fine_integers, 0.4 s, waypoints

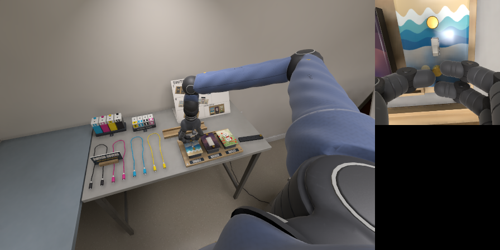R 651 -398 920, 0 0 -100, 40 92 0, 1, tips 0 -14 158, 15 12 160, -15 6 158. Base. Head -32 43. Camera 127 -53 1638, 62 -38 -69, -53 -85 0
65092,-39751,92034,6334,30733,55,125,0,-1438,15827,1517,1229,16018,-1517,645,15784,0,0,0,-5572,7503

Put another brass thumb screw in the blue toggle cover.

64718,-40293,91999,17796,25871,46,0,0,-1169,15681,1517,612,15721,-1517,683,15807,-2,2,3,-5569,7502
